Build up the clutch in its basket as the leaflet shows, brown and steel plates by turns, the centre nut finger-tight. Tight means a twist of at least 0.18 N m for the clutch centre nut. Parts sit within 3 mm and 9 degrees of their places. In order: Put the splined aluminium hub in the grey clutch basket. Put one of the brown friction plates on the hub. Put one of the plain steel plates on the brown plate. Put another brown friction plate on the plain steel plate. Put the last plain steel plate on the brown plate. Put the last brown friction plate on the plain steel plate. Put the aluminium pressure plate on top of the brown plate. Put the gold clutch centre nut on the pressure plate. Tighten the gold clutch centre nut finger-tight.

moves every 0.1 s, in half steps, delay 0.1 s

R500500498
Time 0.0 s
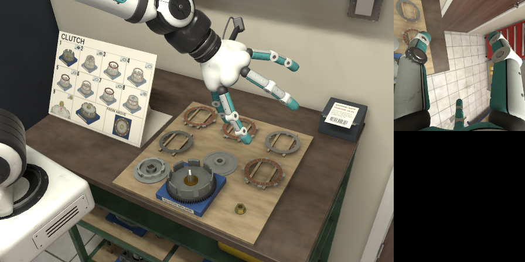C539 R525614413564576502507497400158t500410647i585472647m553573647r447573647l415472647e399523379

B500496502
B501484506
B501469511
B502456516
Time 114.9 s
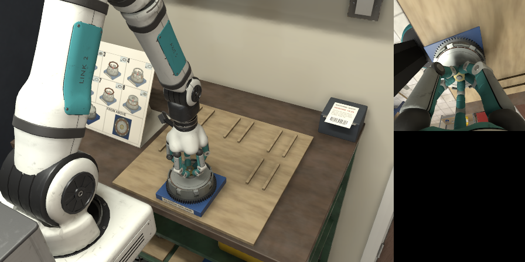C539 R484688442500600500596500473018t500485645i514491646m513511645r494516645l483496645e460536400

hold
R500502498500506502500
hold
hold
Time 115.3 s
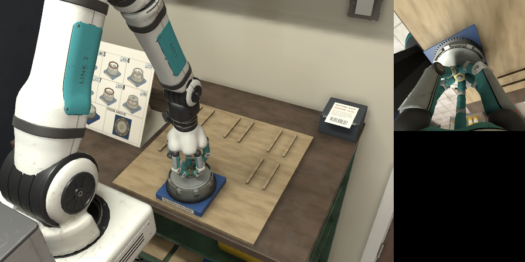C539 R484688442500600501594501466018t500485645i514491646m514511645r495517645l483497645e460536400

R500502498498538500500
R500502498498572500500
R503502496500590500500
R503502496500594500500
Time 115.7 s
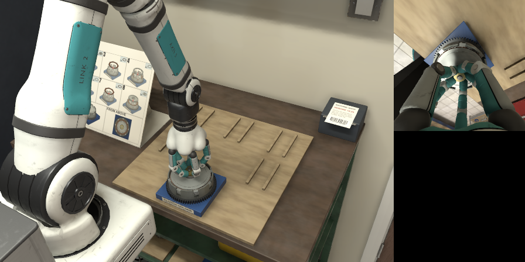C539 R484688442500600500578500437020t500485645i513488645m517508645r499519645l483500644e460536400

R503502496500572502500
R505502497500546502500
R505500497500524500500i476518480r505469481l527499482
R503500494m474485481
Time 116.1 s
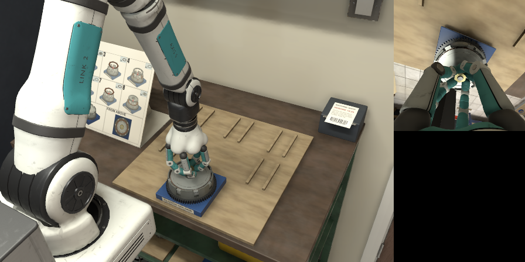C539 R484688443500600500543501409021t500485645i510487644m519505644r503520644l483504644e460536400

Rl528497482
hold
Rt500520487i477516480m476485481r506471481l527499482
Rt500514491i483513486m480490487r503476486l521498488
Rt500501498i498508496m489502497r494489496l507494497
Rt500492501i510504501m496513502r486499502l495491502
Rt500491502i512504503m498516504r484502503l493490503
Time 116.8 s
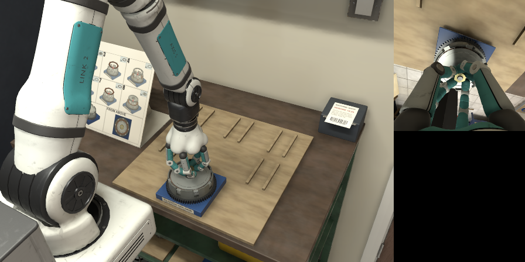C539 R484688443500600500541501409021t500484645i511487644m519503643r502520644l482504644e460536400

Rt500491502i511503503m499516504r487503503l493490503
Rt500495501i506503502m499508502r493502502l496494502
Rt500499500m499503501r497500501l499498501
Rt500501500i500501500m499500500l501500500
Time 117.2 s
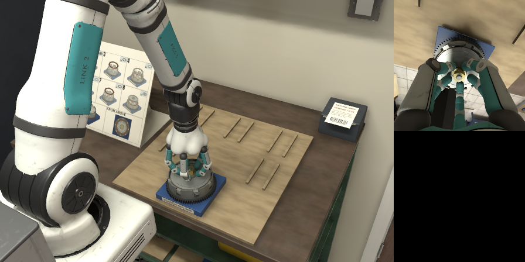C539 R484688442500600500541500409035t500474647i523492647m516520647r486521647l476492647e460536400

Rr501499500
hold
hold
R500498498500466500500
R500498498500430500500
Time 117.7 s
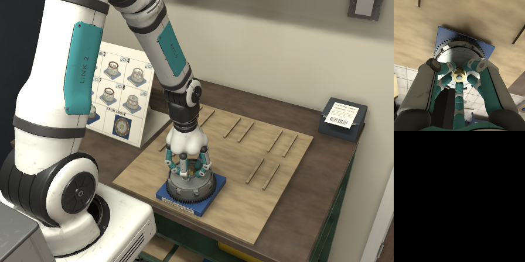C539 R484688442500600500541500409034t500475647i524493647m515520647r486520647l476492647e460536400

R500500498500414500500
R500500498500408500500
R500498498500404500500
R501498496500408500500
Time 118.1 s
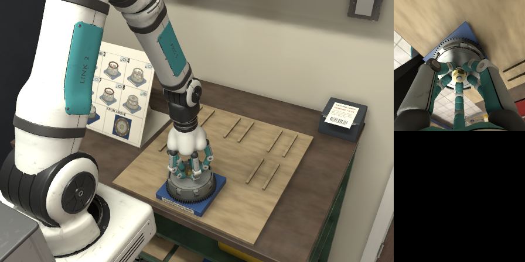C539 R484688442500600500590500456034t500475647i524493647m515520647r486520647l476492647e460536400

R501498496500432500500
R500498498500460500500
R500498498500482500500
hold
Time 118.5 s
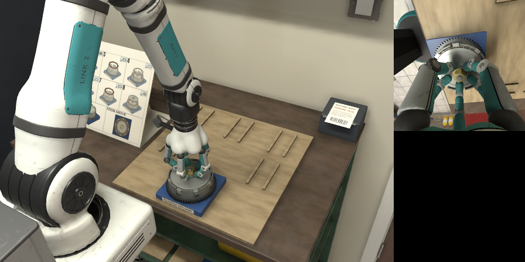C539 R484688442500600500600500499034t500475647i524493647m515520647r486520647l476492647e460536400

hold
Rt500503500i498501500m499498500r501498500l502501500
Rt500506500i494502500m497495500r503495500l505502500
Rl505502500
Rt500506500i494502500m496495500r504495500l506502500
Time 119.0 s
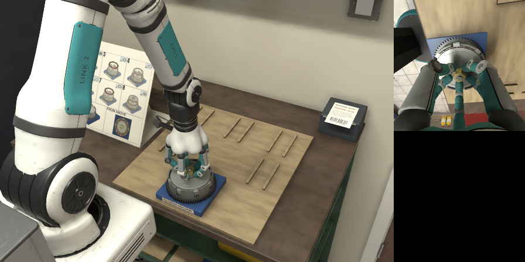C539 R484688442500600500600500499027t500479647i521494647m513518647r487517647l479493647e460536400

Rt500501499i499500499m499499499r501499499l506502499
Rt500507496i490503495m494492495r506492495l509503495
Rl508502495
Ri492503496
Rm497495497r504495497
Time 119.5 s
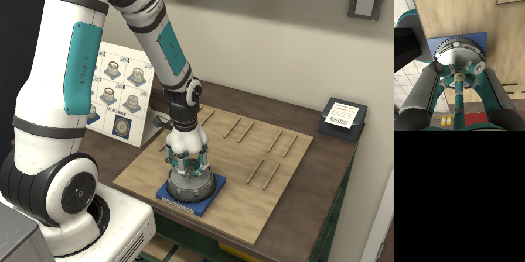C539 R485688442500600500600500499020t500481646i517494646m511515646r489514646l482495646e460536400

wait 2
R500502498500524502500
R500502498500550502500
R500502498500560500500m498497499r503493497l508500496
R500502498500558500500i493506496m496498499r502491496l510499496
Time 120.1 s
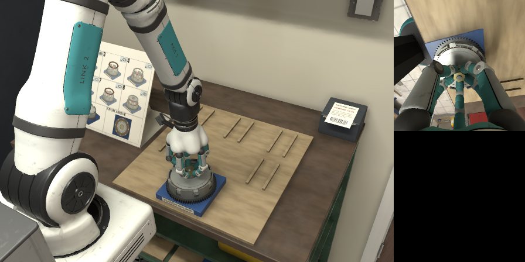C539 R485688442500600500598500481019t500482646i517493646m511513645r491516646l482496646e460536400

R500502498500536500500t500505498i493508496m495498498r502489495l511498495
R501502496500514500500t500506497m493497496r502486493l511500494
Rt500507497i493507496m491496496r502485493l512501494
Rt500508496i492507495m490495495r502484492l513501494
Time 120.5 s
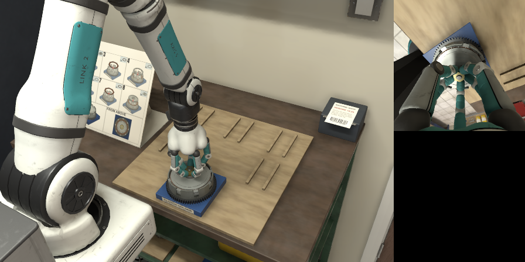C539 R485688442500600500590500456019t500483646i515494645m512512645r492517646l483495646e460536400

R499502496500506500500i491508494m489495495r503482491l514502493
R499502496500536500500t500509495i490509493m488494494r503481490l515502492
R501502496500568500500t500510494i489509492m487493493r504480489l516502491
R501504496500588500500t500511494i488510492m486493492r504479489l518502490
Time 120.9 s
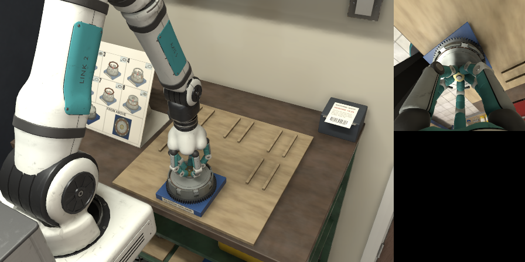C539 R485687442500600500585500447019t500483646i515494645m512512645r492516646l483495645e460536400

R501504496500592500500i487513491m482493491r507481489l519500490
R501504496500572500500t500512494i486514490m481492490r508481488l520500489
R501504496500544500500t500513493i485515489m480492489r508480487l521500488
R501504496502522500500t500513492i484516488m478491488r509478486l522500487
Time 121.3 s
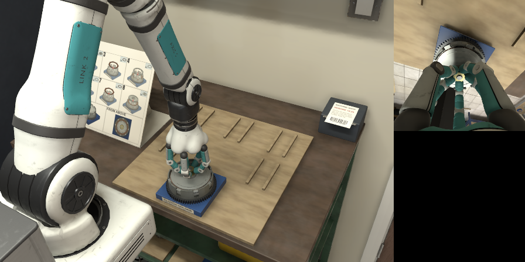C539 R484687442500600500541500409018t500484645i515492645m514511645r490514645l484496645e460536400

Rt500514492i483517487m477490487r509477485l523499486
Rt500515491i482517486m476490485r510476484l524499485
Ri481518485m475489484r511475483l525500484
R501504496500508502500t500516490i480518484m474488483r511475482l526501483
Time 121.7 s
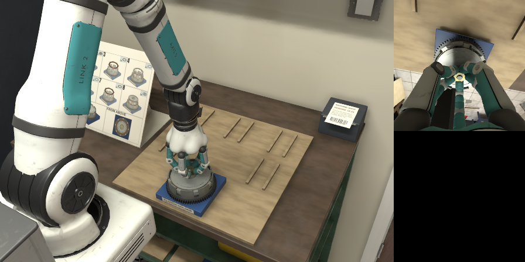C539 R484687442500600500533500406018t500484645i515492646m514511646r490514645l484495645e460536400

R501504496500530502500i480519483m473488482r511474482l527502482
R501504496500554500500t500517489i479519482m472487481r512473480l528502481
R501504496502566500500t501518489i478520481m471486480r513472479l529502480
R501504496502570500500t501518488i477521480m470486479l530502479
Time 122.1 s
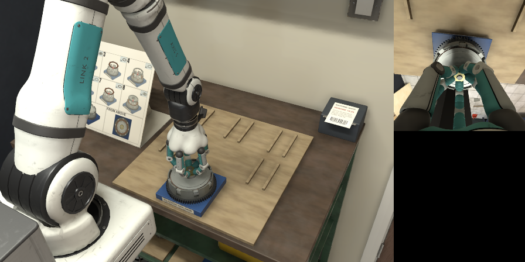C539 R484687442500600500515500401018t500484645i515492645m514511646r490514645l484495645e460536400

R501504496500556500500
R501504496500534500500
R501502496502518500500t501518488i478522480m469486478r513471478l531501478
R501502496502510500500
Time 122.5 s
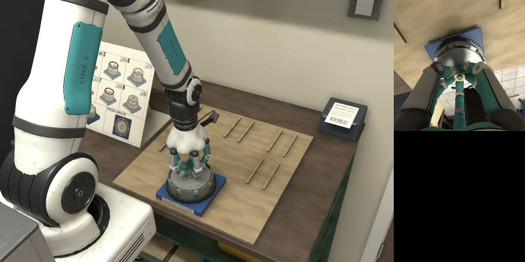C539 R484688442500600500479500402018t500484645i515492645m514511646r490515646l484495645e460536400

hold
Rt501518489i478523480m468487478r512471478l531501478
Rt501513492i481516485m475487483r510477485l524501485
Rt500505498i494505496m492495496r503492496l509500496
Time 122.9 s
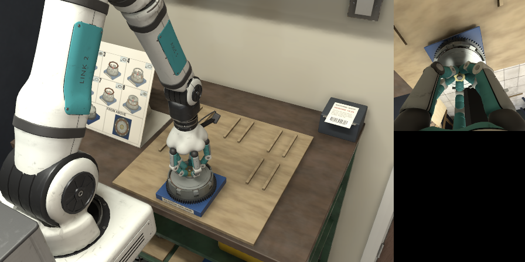C539 R485688442500600500477500403018t500484645i515492645m514511646r490514646l484494645e460536400

Rt500499500i501500500m501500500r500501500l499500500
Ri501500500m500501500
Rt500499499i501500500m500502500r499501500
Ri501500500r499501500l499499500
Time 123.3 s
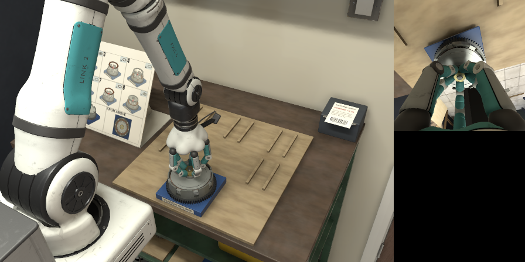C539 R484688442500600500475500403021t500482646i516491646m516511646r490516646l483494645e460536400

Rt500498500i503500500m501504500r498502500l497499500
Rt500496500i505499500m501505500r497504500l495498500
Rt500496500r497504500
Ri503500500m500503500r498502500
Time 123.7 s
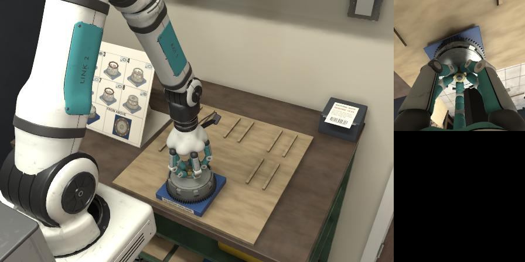C539 R485688442500600500475500403028t500479645i519491646m517515646r488518645l480493645e460536400

R501496496t500497501i503501501m500503501r498501501l498500501
R501480496t500494501i506500501m501506501r496504501l495499501
R500460498t500490501i509499501m503509501r495507501l491498501
R502440502507500495500t500489500i511498500m505510500r494509500l489497500
